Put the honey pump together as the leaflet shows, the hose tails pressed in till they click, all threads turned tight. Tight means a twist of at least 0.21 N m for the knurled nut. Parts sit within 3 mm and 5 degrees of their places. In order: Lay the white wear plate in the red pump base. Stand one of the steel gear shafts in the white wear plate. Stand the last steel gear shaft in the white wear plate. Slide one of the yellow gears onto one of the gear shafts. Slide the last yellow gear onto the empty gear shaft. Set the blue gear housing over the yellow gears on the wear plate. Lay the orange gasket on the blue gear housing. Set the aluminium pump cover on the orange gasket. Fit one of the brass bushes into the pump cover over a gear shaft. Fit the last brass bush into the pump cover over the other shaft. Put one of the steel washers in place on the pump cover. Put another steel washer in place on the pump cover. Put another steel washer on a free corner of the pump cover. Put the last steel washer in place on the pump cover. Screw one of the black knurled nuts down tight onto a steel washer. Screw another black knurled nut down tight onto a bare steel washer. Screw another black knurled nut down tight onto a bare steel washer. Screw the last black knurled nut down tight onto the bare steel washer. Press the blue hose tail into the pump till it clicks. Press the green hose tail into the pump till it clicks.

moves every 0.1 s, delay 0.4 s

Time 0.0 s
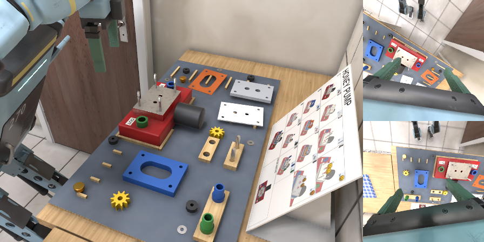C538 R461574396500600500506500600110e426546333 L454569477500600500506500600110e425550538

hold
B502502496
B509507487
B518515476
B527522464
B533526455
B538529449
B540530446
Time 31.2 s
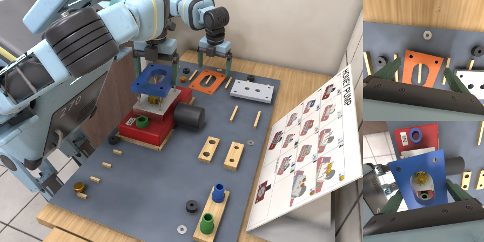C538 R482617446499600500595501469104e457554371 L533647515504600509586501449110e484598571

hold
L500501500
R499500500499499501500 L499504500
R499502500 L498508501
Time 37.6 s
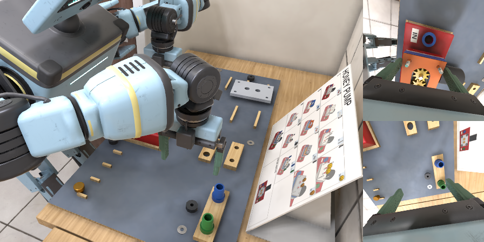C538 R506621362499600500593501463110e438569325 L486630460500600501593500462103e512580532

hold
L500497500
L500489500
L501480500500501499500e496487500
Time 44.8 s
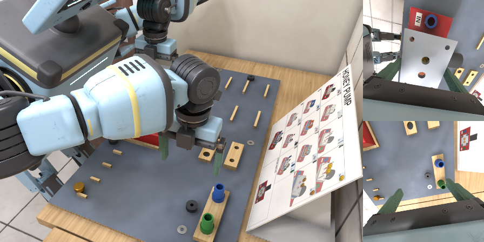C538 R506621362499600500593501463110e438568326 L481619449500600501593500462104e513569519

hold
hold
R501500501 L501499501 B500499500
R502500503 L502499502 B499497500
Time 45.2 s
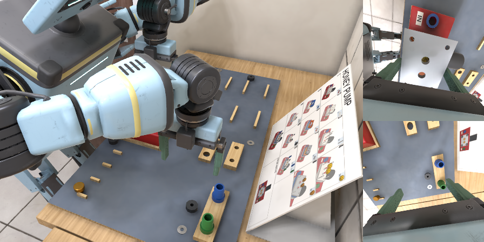C538 R506621362499600500593501463110e438568326 L481619449499600500593501463104e513570519

R502500504 L502499503 B499496500
R502499504 L502498504 B499494500
R504499505 L504498506 B498493501
R505500506 L505498506 B498492501
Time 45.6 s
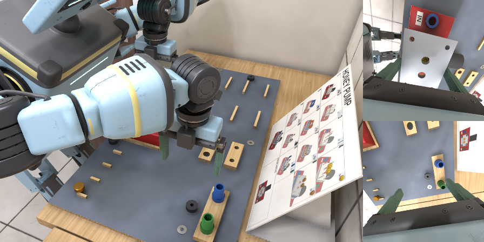C538 R506621362499600500593501463110e438568326 L481619449499600500593501463104e513570519

R505500508 L505498508 B498491500
R506500509 L506499509 B498490500
R506500509 L507499509 B497489500
R507500510 L507499510 B497488501
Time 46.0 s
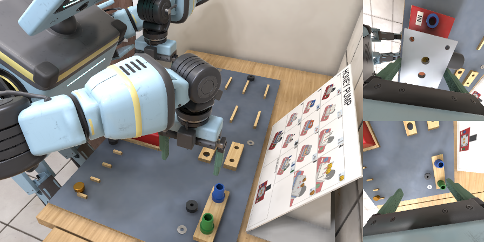C538 R506621362499600500593501463110e439568325 L481619449499600500593501463104e511571520

R507500510 L507498511 B497487501
R508500511 L508499511 B497486501
R508500512 L509499512 B497486500
R508500512 L509499512 B497485500
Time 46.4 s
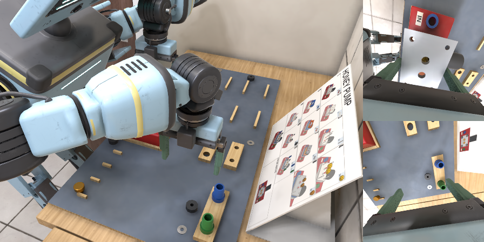C538 R506621363499600500593501463110e439568325 L481619449499600500593501463104e508573521

R509500513 L510498513 B496485501
R509500513 L510498513 B496484501
R509500513 L509498514e493504515 B496484501
R509500513 L509499513501501500500e493502515 B497484500
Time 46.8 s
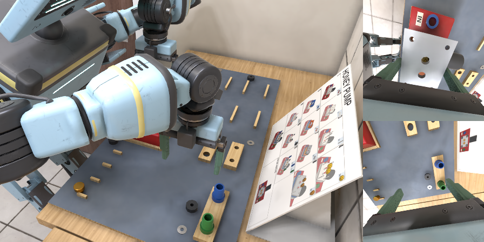C538 R506621363499600500593501463110e440568324 L481619449499600500593501463104e503575523

R509500514500501500500 L510499514 B497484500
R509500513 L510498513 B496484501
R509500513 L509498513 B496484501
R508500513 L508498513 B496484501
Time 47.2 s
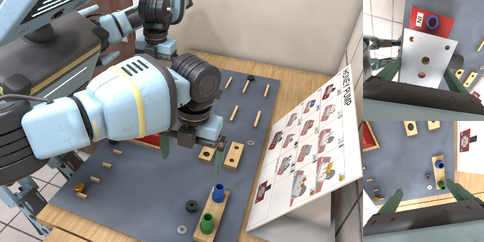C538 R506621363499600500593501464110e440568323 L481619450499600500593501463104e496578524

R509500512 L509499513 B497485500
R509500512 L509499512 B497486500
R508500512 L509499511 B497486501
R507500511 L508499511 B497487501
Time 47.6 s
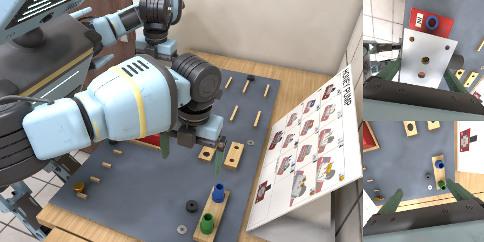C538 R506621363499600500593501463110e440569323 L481619450499600501593501462104e489580524

R506500509 L506499510 B497488501
R506500509 L506499509 B497489500
R506500509 L506498509 B498490500
R505500508 L506498508 B498491500
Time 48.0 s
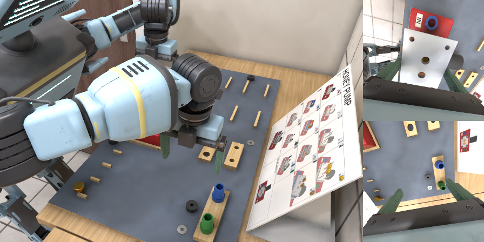C538 R506621363499600500593501463110e440570324 L482619450499600501593501463104e482583524

R505500506 L505499507 B498492501
R504500505 L504499505 B498493501
R503500505 L503498504 B499494500
R502500503 L502498503 B499496500
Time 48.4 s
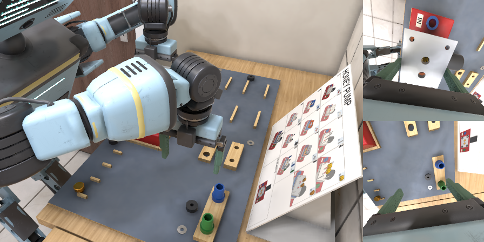C538 R506621363499600500593501463110e440571325 L481619450499600501593501463104e476584524

R502500502 L501499502 B500498500
Re499497502 L501499502
hold
hold
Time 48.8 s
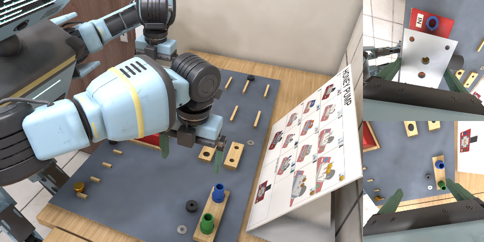C538 R506621363499600500593501463110e439571325 L481619450499600501593501463104e473585523

hold
L499499499
L498503497
L498506495500501500500
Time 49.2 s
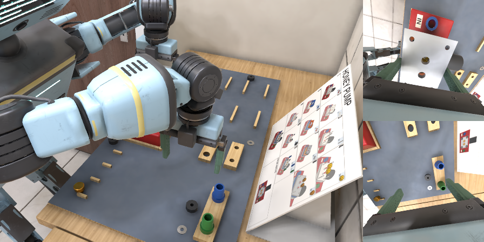C538 R506621363499600500593501463110e439570326 L482619450499600501593501463104e472586523

L499506496
L499503498
L499503500
L500505500
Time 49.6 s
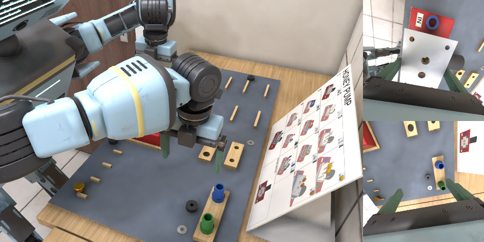C538 R506621363499600500593501463110e439570326 L481620449499600501593501463104e473586523

L500509500
L500511500
L500512500
L499511500
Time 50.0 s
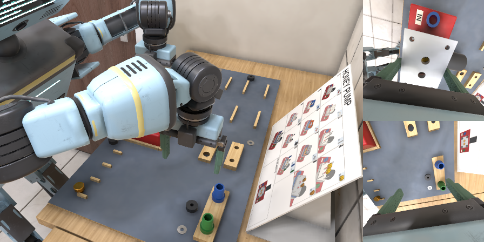C538 R506621363499600500593501463110e439570326 L481623449499600501593501462104e473587522

L499506500
hold
hold
L500500500500500500510
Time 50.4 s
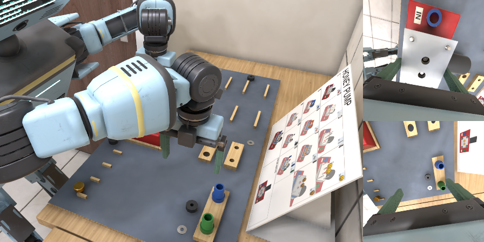C538 R506621363499600500593501463110e439570326 L481628449499600501593501462104e473589523

hold
L500499500
L500497500
L500490500
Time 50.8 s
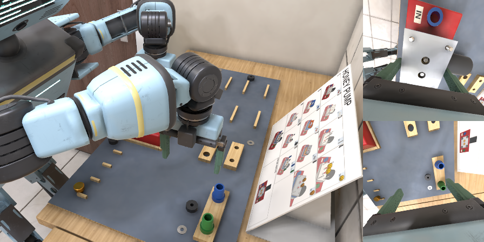C538 R506621363499600500593501463110e439570326 L481629449499600500593501462104e473589523

L500482499
L497478494
L492479487
L485486475e514482477
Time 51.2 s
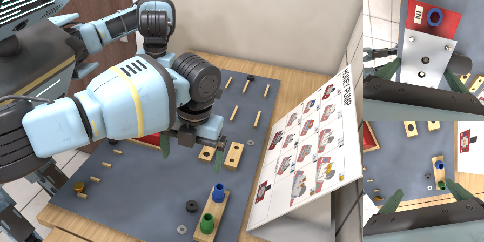C538 R506621363499600500593501463110e439570326 L481628449499600501593501462110e473589523

L479495463
L476501457
L475506456
L474509456
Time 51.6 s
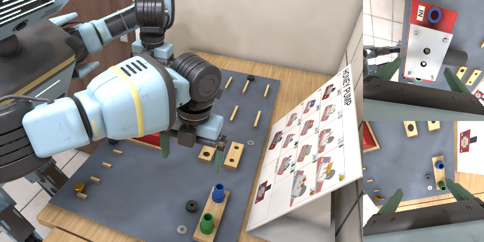C538 R506621363499600500593501463110e439570326 L478619444500600500593500462110e475585520

L474510457e516488452
L475511457e512489449
L476512457e509491448
L476513457
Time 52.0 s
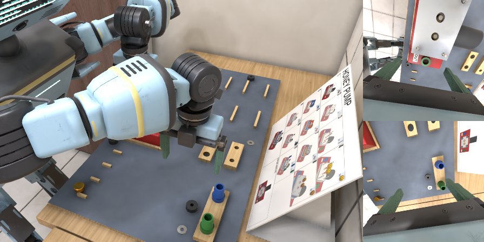C538 R506621363499600500593501463110e439570326 L468620426500600501593501462110e485578502

L476514458
L475516458499500500500
L476516459
L476517459e492502449
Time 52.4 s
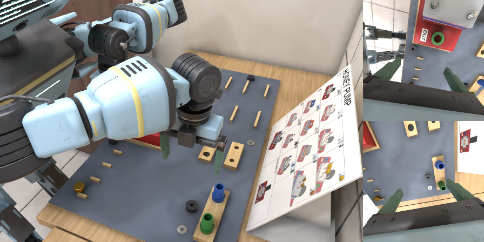C538 R506621363499600500593501463110e439570326 L457625407500600501593501462110e490574479

L477520460e490504452
L477522461e488507454
L480523465
L486523474499500500500
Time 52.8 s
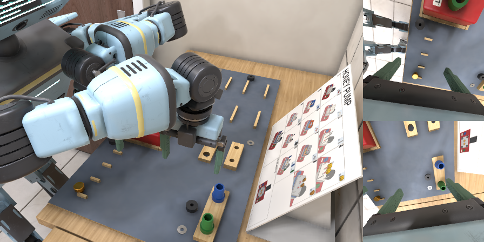C538 R506621363499600500593501463110e439570326 L446632389500600501593501462110e490574455

L491519485
L496511494
hold
hold
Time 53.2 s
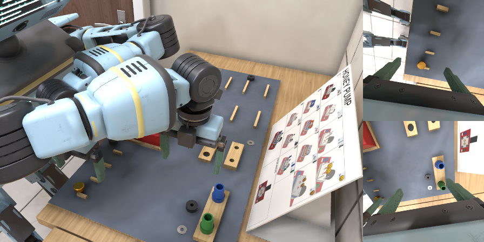C538 R506621363499600500593501463110e439571326 L437642373500600501593501462110e485577434

hold
hold
L500500500500500500460
L500500500500500500460
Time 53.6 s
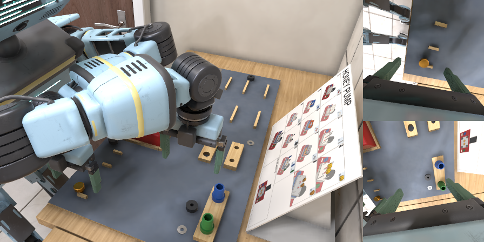C538 R506621363499600500593501463110e439570326 L435646370500600500593501462110e484580429

L500500500500500500460
L500500500500500500460
L500500500500500500463
hold
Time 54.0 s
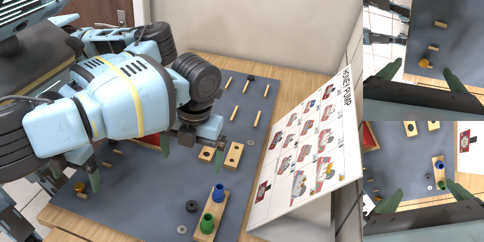C538 R506621363499600500593501463110e439571326 L435646370499600500593501462099e484580429

hold
hold
L501501500
L501505500
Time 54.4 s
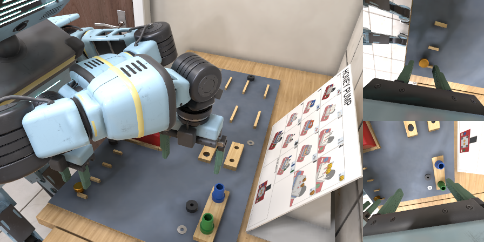C538 R506621363499600500593501463110e439571326 L435646370499600500593501462041e484580429

L501509500
L500512500
L500512500
L500508500
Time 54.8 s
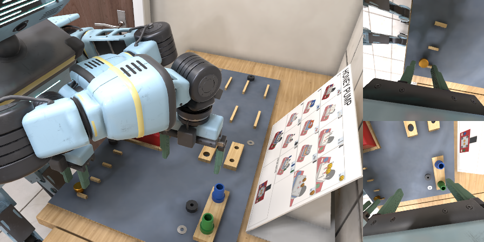C538 R506621363499600500593501463110e439571326 L436647370499600500593500462040e484580429

hold
hold
L500500500
L500500500500500500479
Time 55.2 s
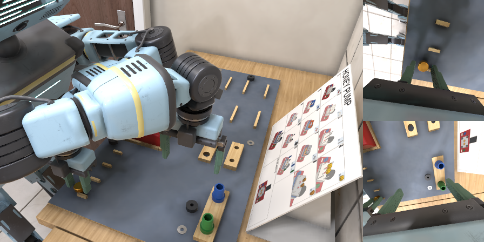C538 R506621363499600500593501463110e439571326 L436651370499600500593501462040e484583429

hold
hold
hold
hold
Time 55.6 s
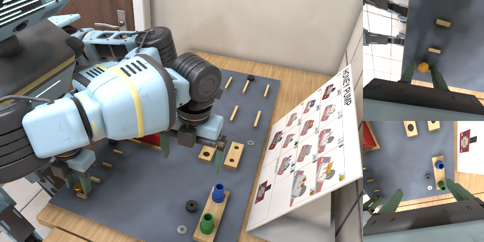C538 R506621363499600500593501463110e439571326 L436652370499600500593501462040e484583429

L500499500500500500492
L500497500
L500489500
L501480502
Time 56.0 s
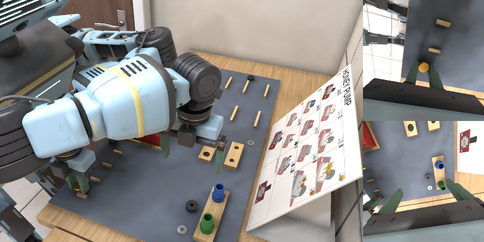C538 R506621363499600500593501463110e439571326 L436652370499600500593501462026e484583429

L505475509500498500500
L511474518500497500500e506483523
L518475530501495500500e510484535
L522477538501494500500e512486545
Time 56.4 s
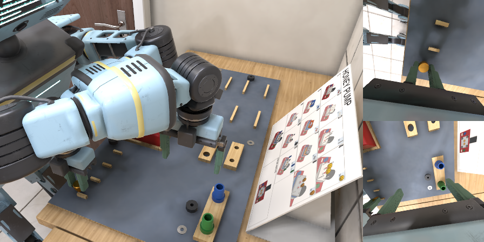C538 R506621363499600500593501463110e439571326 L436648370499600500593501462026e484582429

L524479542500494500500
L525479543500493500500
L526481543501493500500
L526482543501494500500e501495556
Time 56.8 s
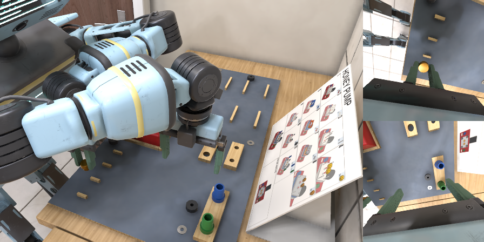C538 R506621363499600500593501463110e439570326 L441638380500600500595501468026e487576439

L525484544501494500500
L526484544500493500500
L526485544500493500500
L526487544501494500500
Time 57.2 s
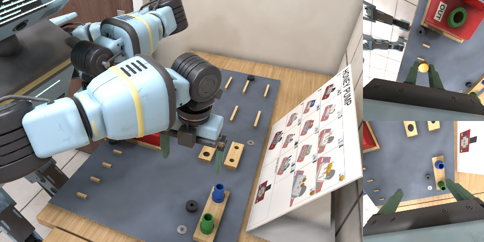C538 R506621363499600500593501463110e439570326 L453629399500600500597500478026e491573463

L526488544501494500500e483507552
L527490545500494500500e479509550
L526494544500494500500e479515547
L525499541501494500500e479514540
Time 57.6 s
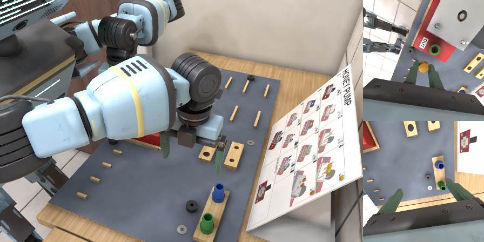C538 R506621363499600500593501463110e439570326 L464622418499600499599500487026e488574488

L518507530501495500500e484513528
L510512517
L504509506500499499500
L501503501500499500500
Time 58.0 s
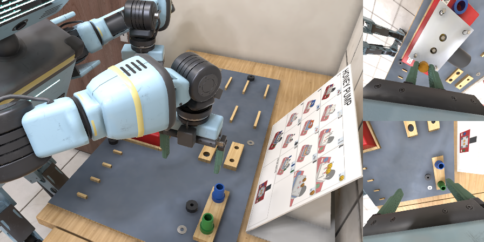C538 R506621363499600500593501463110e439570326 L475619437499600499600501497026e480579511

hold
hold
L500502499
L500504499500500499500
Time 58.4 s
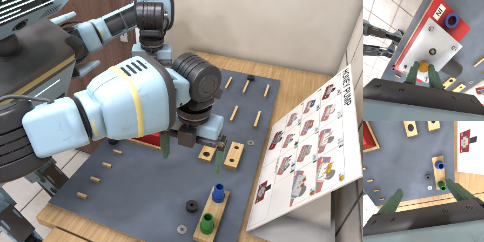C538 R506621363499600500593501463110e439570326 L479622444500600499600500500026e475583520

L500505500
L500505500
hold
hold
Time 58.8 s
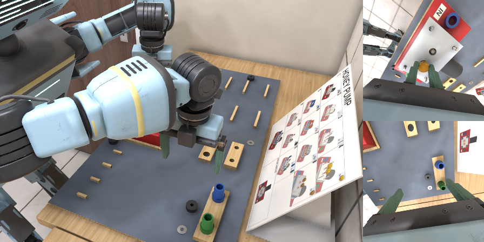C538 R506621363499600500593501463110e439570326 L479623444499600500600501501026e475584519

hold
L500502500
L500505500
L500505500
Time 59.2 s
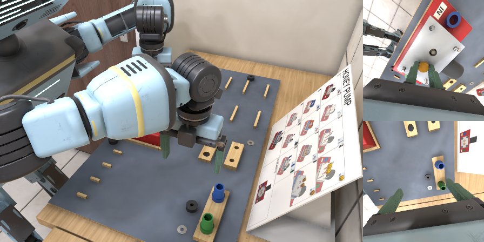C538 R506621363499600500593501463110e439570326 L479624444500600500600500501026e475584520

L500504500
hold
hold
hold
